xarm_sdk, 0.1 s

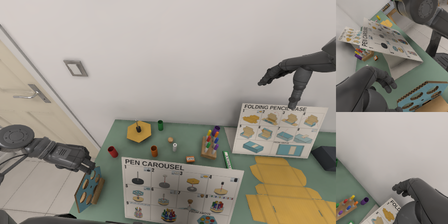R 403 -300 460, 0 0 -100, 97 26 0, 96, tips 15 -12 123, 21 106 124, 4 106 125, -13 107 122, -28 104 102. L 208 354 192, 0 0 -100, -5 100 0, 37, tips 15 -21 125, 24 -73 126, 6 -72 125, -10 -40 66, -21 -39 60. Base. Head 5 46. Camera 70 8 689, 69 6 -72, 9 -100 0
right.set_servo_cartesian([403.4, -299.7, 459.7, -180.0, 0.3, 105.1])
right.set_gripper_position(850)
right.move_thumb(15.0, -12.1, 123.1)
right.move_index(21.1, 105.7, 124.2)
right.move_middle(4.0, 106.3, 125.3)
right.move_ring(-12.5, 106.7, 121.6)
right.move_little(-28.2, 104.4, 102.2)
left.set_servo_cartesian([207.5, 353.8, 191.7, -180.0, 0.0, -177.3])
left.set_gripper_position(324)
left.move_thumb(15.2, -20.8, 124.6)
left.move_index(24.2, -72.9, 125.9)
left.move_middle(6.5, -72.0, 125.3)
left.move_ring(-9.8, -40.2, 65.8)
left.move_little(-21.2, -38.7, 59.7)
base.move(0.0, 0.0, 0.0)
head.move(5.0, 46.0)

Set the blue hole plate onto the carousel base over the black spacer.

right.set_servo_cartesian([403.2, -299.8, 459.7, -179.9, 0.2, 105.1])
right.move_thumb(14.9, -12.0, 123.1)
right.move_ring(-12.6, 106.7, 121.6)
left.set_servo_cartesian([207.5, 354.0, 187.4, -180.0, 0.0, -177.3])
left.set_gripper_position(306)
left.move_thumb(15.2, -22.9, 124.6)
left.move_index(24.2, -70.5, 125.9)
left.move_middle(6.5, -70.5, 125.3)
left.move_ring(-9.8, -40.2, 65.5)
left.move_little(-20.9, -38.6, 59.7)
base.move(-0.1, -0.1, 0.0)
